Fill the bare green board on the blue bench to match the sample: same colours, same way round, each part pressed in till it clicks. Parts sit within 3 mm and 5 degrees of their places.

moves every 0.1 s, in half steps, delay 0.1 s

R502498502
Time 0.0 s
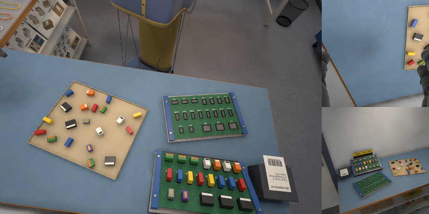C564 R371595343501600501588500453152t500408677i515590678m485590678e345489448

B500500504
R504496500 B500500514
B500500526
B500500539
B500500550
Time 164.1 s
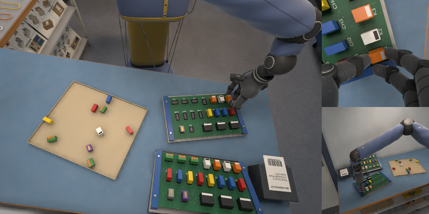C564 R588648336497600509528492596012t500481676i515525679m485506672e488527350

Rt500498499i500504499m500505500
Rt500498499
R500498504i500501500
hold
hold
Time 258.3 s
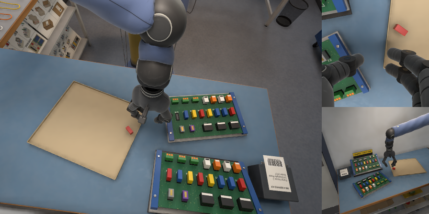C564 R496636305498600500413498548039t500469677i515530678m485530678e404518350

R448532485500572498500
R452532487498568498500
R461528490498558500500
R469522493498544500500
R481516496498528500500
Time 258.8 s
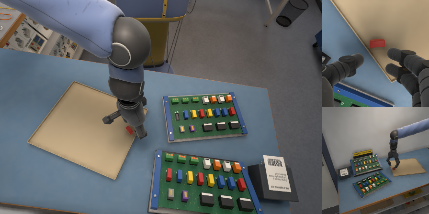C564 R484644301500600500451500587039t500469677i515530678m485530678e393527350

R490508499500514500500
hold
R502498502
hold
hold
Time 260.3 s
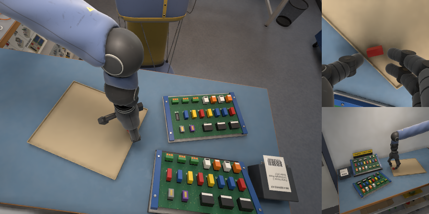C564 R482649301500600500460500592039t500469677i515530678m485530678e391531350

R502520502t500503499i500497499
R502514502t500502500i500498500m500498500
Rt500504499i500496499m500498499
Rt500499500i500501500m500500501
Rt500503500i500496500m500496500
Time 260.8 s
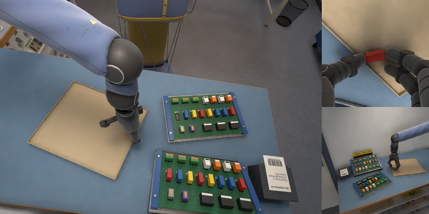C564 R482654300500600500460500592032t500472676i515526678m485527678e391534349

Rt500510501i500489501m500489501
Rm500489500
Rt500501499i500499499m500499499
Rt500507495i500493495m500497497
Rt500515492i500487493m500493495
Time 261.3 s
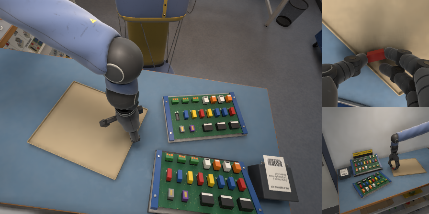C564 R482654300500600500460500592023t500476676i515524678m485519677e391534349

Rt500517493i500485494m500490496
R502492504t500516494i500482494m500491497
R502486504t500514495i500480494
R502474502i500479493
R502464502t500514495i500478493m500498500
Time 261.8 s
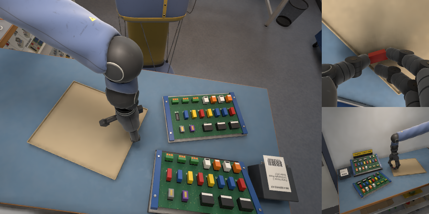C564 R482652301500600500460500592015t500480674i515526678m485508673e391533349

R502462502i500477493e501482506
R500468502e507470509
R500480502e507474507
Rt500514495i500476492m500498500e504496500
hold
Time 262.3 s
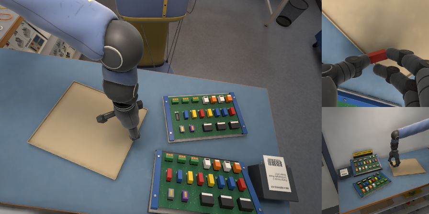C564 R482645300500600500460500592014t500480675i515526679m485506673e391526351

hold
hold
hold
R507490505500492500500
R513482507500482500500
R523472510500470502500
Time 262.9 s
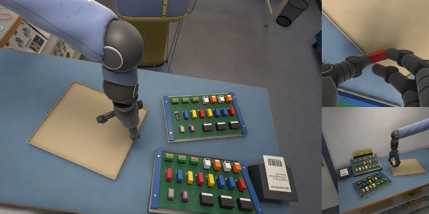C564 R482644301500600500456500590013t500480675i515526679m485505673e392525351

R532466513500456502500
R540464516500442502500e538466502
R546464517500432504500e546462501
R548472519500428504500e546468499
R548480519500428502500e544472499
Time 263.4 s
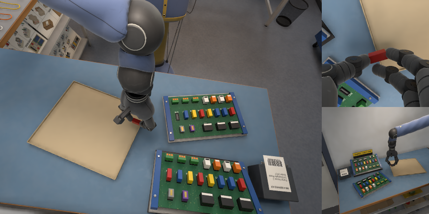C564 R492635304498600500417498556013t500480675i515526679m485505673e403515352

R546490519500428502500e544478499
R546494519500428502500i500475491e544480499
R548496519498428502500
R548496519498428502500
R548496519498428502500
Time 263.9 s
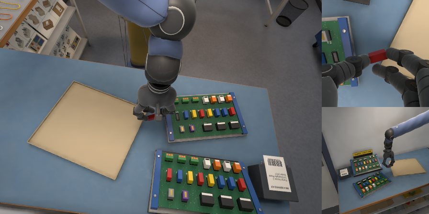C564 R504634308497600498400497495013t500480675i515526679m485505673e414509352

R548498519498428500500
R546502519498428500500e539484504
R546508521498428500500
R546514521498428500500
R546518519498430500500
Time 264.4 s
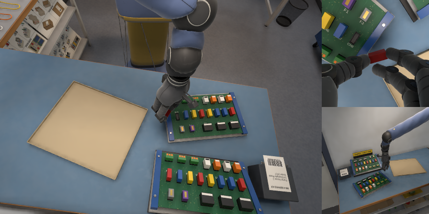C564 R518636314498600494432495427013t500480675i515526679m485505673e427504353

R540520516498440500500
R532520513498450500500
R523514510498464498500
R515508508498478498500
R507504505
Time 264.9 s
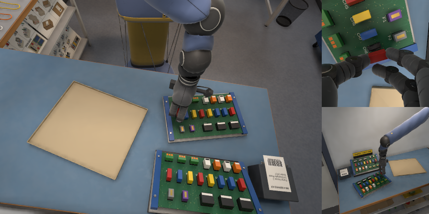C564 R527641316501600493472493404013t500480675i515526679m485505673e433504352

hold
hold
R502496502500500500500
R502498502
R500508504
R498518504502500500500
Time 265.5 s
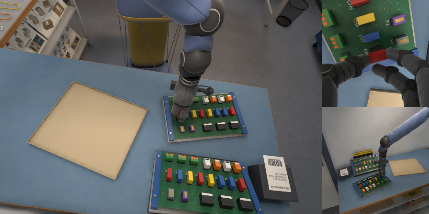C564 R528642317502600492476493403013t500480675i515526679m485505673e433504352

R498526502
R500528502t500513495i500474490
R502522502
R502518502e507510493
R500518502
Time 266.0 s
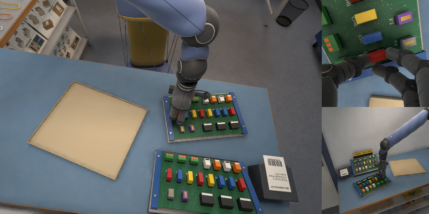C564 R527649317502600493476494403013t500480675i515526679m485505673e434509350

R500520504
R500522502
R500516502500498500500t500516494i500479494
R500502502
R500488502
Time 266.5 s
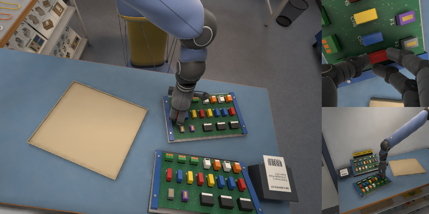C564 R527650317503600492477493403012t500481674i515526678m485505673e434509349

R502486502
hold
hold
R502492502t500508497i500489497
R502496500t500500499i500499500
R500496498500500500500t500499500i500501500m500501500
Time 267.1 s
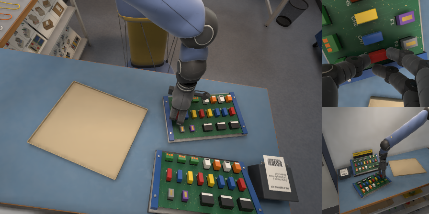C564 R527649317502600493477494403013t500481675i515527679m485505673e434508350

R499496494t500498500i500503500m500503501
Rt500498499i500504499m500505500
Rt500496499i500505499m500510501
Rt500495500i500501499m500516503
Rt500495501i500497500m500515504
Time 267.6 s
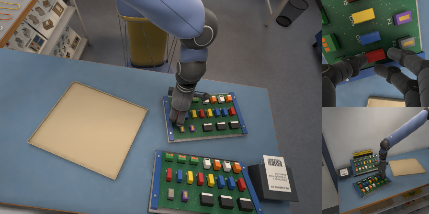C564 R527649316503600493477494403024t500474676i515531679m485510673e434508350

Ri500496500m500512503
R502492502t500500501
R502484502t500501500m500504501
R500472504
R500464504t500496500i500504500m500505501
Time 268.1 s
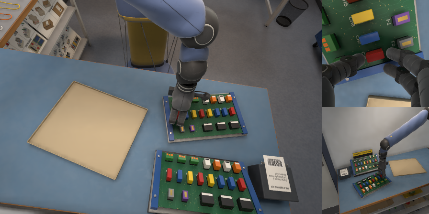C564 R527648316503600493477494403034t500471677i515528679m485526677e434508350

R504458502500506502500t500487500i500512499m500513500
R510458503500512502500t500480500i500520499m500521500
R521458504498522502500t500482500i500519500m500519500
R526462503496534502500
R531472505496544502500t500495500
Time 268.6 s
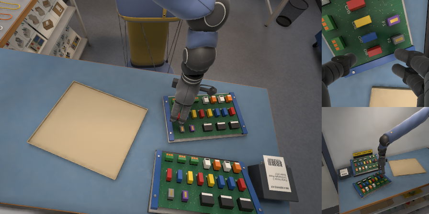C564 R529637316501600492467493406069t500453677i515545678m485545678e435502353

R535482506498550504500e550502499
R539490506498554504500m500501500
R541496506496554504500
R539498504496554504500
R539500506499554506500
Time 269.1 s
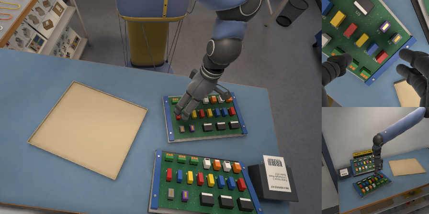C564 R538633317494599491427489432079t500448677i515550678m485550678e448503353

R537504506499554506500
R537508504499552506500
R533514505498544504500e558520498
R528518503498536504500e557502510
R519514504500526502500e543502508
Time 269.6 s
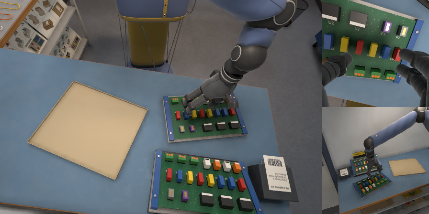C564 R548636317485599496404484479079t500448677i515550678m485550678e467508352

R513510505500516502500
R504506502
hold
hold
hold
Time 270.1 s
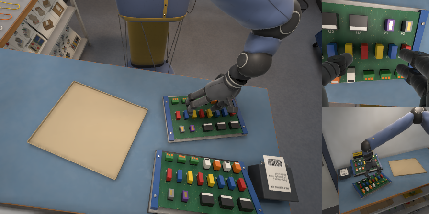C564 R550638317483598498402483489079t500448677i515550678m485550678e470509352

R500508502
R500520502
R500522502
R500516502
R500514504
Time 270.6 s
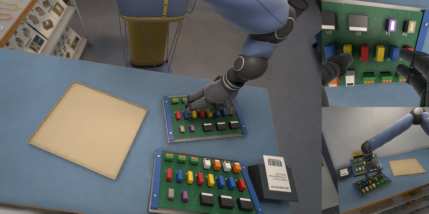C564 R550642317483598498402483489079t500448677i515550678m485550678e470511351

R500514504
R500516504
R500522502
R500522502500500502500t500498501
R498518502t500496501
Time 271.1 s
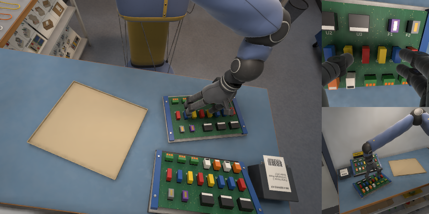C564 R550644318485599498402485489077t500451676i515550678m485550678e468513350

R498508502
R498498502t500495502
R500488504t500495502
R502478504
R502472504t500499500
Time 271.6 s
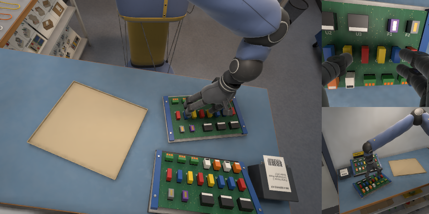C564 R550643317485599499402485489081t500447677i515550678m485550678e467513350

R500472504t500502499
R500482502
hold
R502498502t500501500
hold
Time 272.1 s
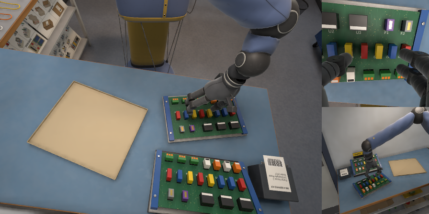C564 R550638318484599498402484489080t500448677i515550678m485550678e468510352

R500496502
R496494496
R487490489
R474488479
R462488468
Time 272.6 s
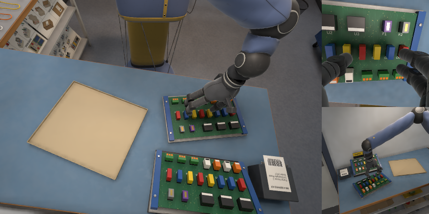C564 R548637316484599498402484489080t500448677i515550678m485550678e467509352

R451492457
R445498451
R449504455
R458508462
R471512475498500502500
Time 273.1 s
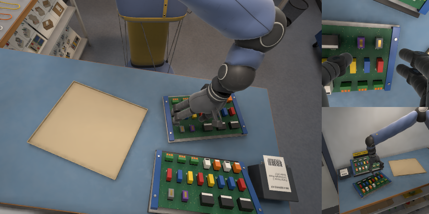C564 R534637303484599499402484489080t500448677i515550678m485550678e456509350

R485510488
R496504496
hold
hold
R500510504
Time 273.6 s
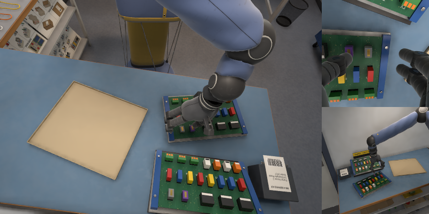C564 R530639300483599498402483489080t500448677i515550678m485550678e455510349

R500522504e507514493
R500522502
R500516502
R502512504
R502512504
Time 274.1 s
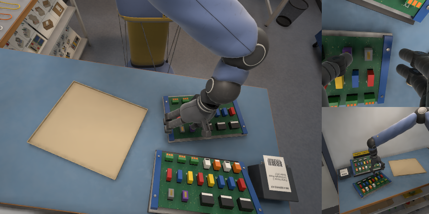C564 R530644300483599498402483489080t500448677i515550678m485550678e456512348

R500516502t500499500
R500520502
R498520502t500497501
R498518502t500496501
R498508502t500495502
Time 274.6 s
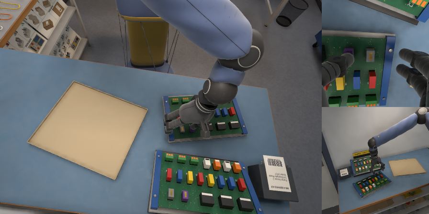C564 R531645300486599498402486489077t500451676i515550678m485550678e454514347

R498498502
R500488502t500495502
R500480504t500495501
R502472504t500499500
R502470504t500502499
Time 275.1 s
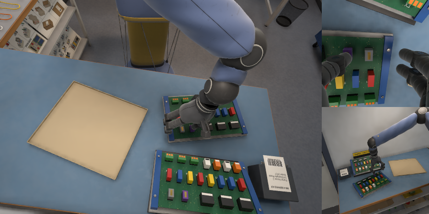C564 R530643300484599498402484489082t500446678i515550678m485550678e455512348

R500480504
hold
hold
hold
R502492502
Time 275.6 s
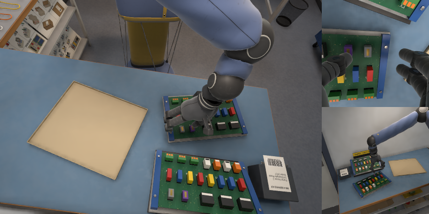C564 R530639300483599498402483489080t500448677i515550678m485550678e455510349

R502484502
R502474502
R500466502t500504500i500496500m500496500
R494456505t500505500i500495500m500495500
R489450507500500498500t500505500m500495500
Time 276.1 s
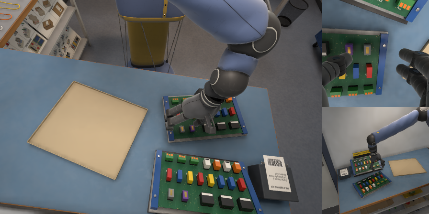C564 R530634300483599498402483489079t500448677i515550678m485550678e455507351

R477446512502500496500t500505500i500495500m500496500
R461442516501500494500t500505499i500496499m500496499
R448438518501500494500t500502500i500498500m500498500e426464522
R438440523501500492500t500505500i500496500m500496500e416466523
R432442525503500492500t500500501i500499500m500500501
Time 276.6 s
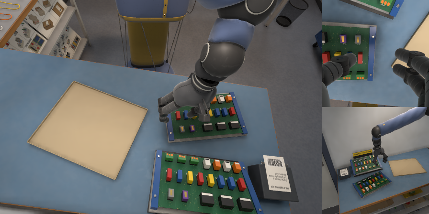C564 R519618304489599498401488489065t500456676i515543678m485543678e435495358

R426446526503500492500t500499500i500501500
R425452528503502492500i500501500m500501500
R428458528503502492500i500501500
R438470523503500494500
R450478519502500496500
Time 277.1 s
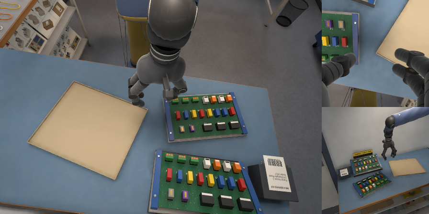C564 R499605311498600499401498489065t500455677i515543678m485543678e407491366

R467488513502500496500
R481492510e475500511
hold
R500496504
R500498502
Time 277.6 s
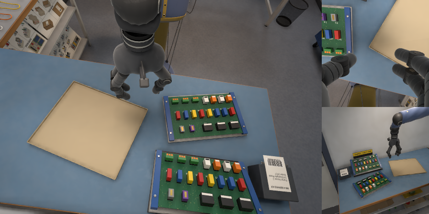C564 R492603314500600500401500489065t500455677i515543678m485543678e400490369

hold
hold
hold
hold
hold
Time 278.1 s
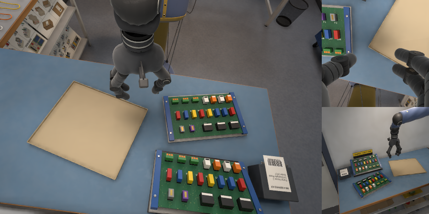C564 R492603314500600500401500489065t500455677i515543678m485543678e400490369

hold
hold
hold
hold
hold
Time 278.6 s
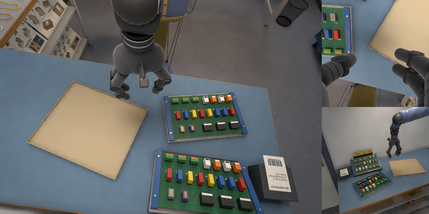C564 R492603314500600500401500489065t500455677i515543678m485543678e400490369

done
